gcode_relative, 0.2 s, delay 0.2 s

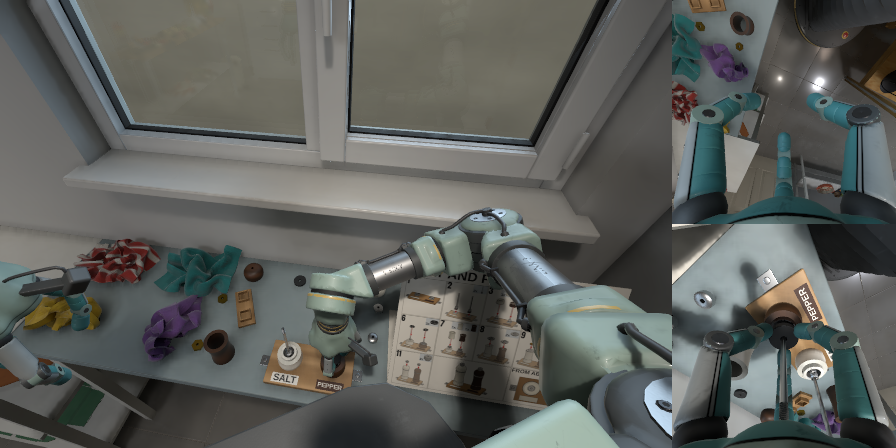R 363 -123 77, -1 0 -100, 3 100 0, 29, tips 0 -23 146, 19 11 146, -20 12 146. L 374 239 380, 1 0 -100, -92 -40 0, 60, tips 0 38 147, 33 -19 147, -33 -19 146. Base. Head -21 44. Camera 103 -29 750, 67 -26 -70, -36 -93 0

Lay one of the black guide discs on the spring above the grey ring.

T1 G91 G1 X0.4 Y-0.4 Z1.3 A0.0 B0.0 C0.0 S28.2
T1 M100 (thumb) 0.0 -5.2 1.6
T1 M100 (index) 9.1 4.3 3.2
T1 M100 (middle) -7.0 3.6 2.7
T2 G91 G1 X0.0 Y0.0 Z0.0 A0.0 B0.0 C0.0 S59.8
